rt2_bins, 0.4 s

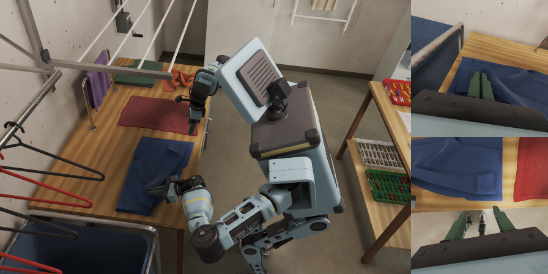R 465 -129 988, 17 3 -98, 17 -99 0, 60. L 584 173 859, 93 1 -37, 1 -100 -1, 4. Base. Camera 321 992 1994, 5 -73 -69, -99 -12 6

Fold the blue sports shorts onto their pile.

0 128 128 128 128 128 128 116 112 127 121 128 149 128 253 128 128 128
